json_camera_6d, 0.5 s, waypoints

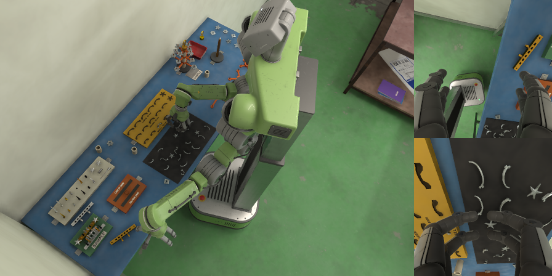R -154 -58 1691, -19 59 78, 83 52 -19, 14, tips 18 -15 131, 18 15 131, -18 15 131, -18 -15 131. L -208 386 1339, -9 46 88, -92 -37 11, 126, tips 18 74 147, 18 -74 147, -18 -74 147, -18 74 147. Base. Camera 1505, 9 -46 -88
{"right": {"position": [-0.154, -0.058, 1.691], "rotation": [0.523, -0.612, 0.593, 0.830, 0.524, -0.191], "gripper": 0.014, "thumb": [0.018, -0.015, 0.131], "index": [0.018, 0.015, 0.131], "middle": [-0.018, 0.015, 0.131], "ring": [-0.018, -0.015, 0.131]}, "left": {"position": [-0.208, 0.386, 1.339], "rotation": [-0.378, 0.803, -0.460, -0.922, -0.373, 0.106], "gripper": 0.126, "thumb": [0.018, 0.074, 0.147], "index": [0.018, -0.074, 0.147], "middle": [-0.018, -0.074, 0.147], "ring": [-0.018, 0.074, 0.147]}, "base": [0.000, 0.000, 0.000]}

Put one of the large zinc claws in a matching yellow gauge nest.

{"right": {"position": [-0.156, -0.048, 1.709], "rotation": [0.516, -0.618, 0.593, 0.835, 0.517, -0.188], "gripper": 0.014, "thumb": [0.018, -0.015, 0.131], "index": [0.018, 0.015, 0.131], "middle": [-0.018, 0.014, 0.131], "ring": [-0.018, -0.014, 0.131]}, "left": {"position": [-0.208, 0.386, 1.339], "rotation": [-0.378, 0.803, -0.461, -0.922, -0.373, 0.106], "gripper": 0.126, "thumb": [0.018, 0.074, 0.147], "index": [0.018, -0.074, 0.147], "middle": [-0.018, -0.074, 0.147], "ring": [-0.018, 0.074, 0.147]}, "base": [0.000, 0.000, 0.000]}
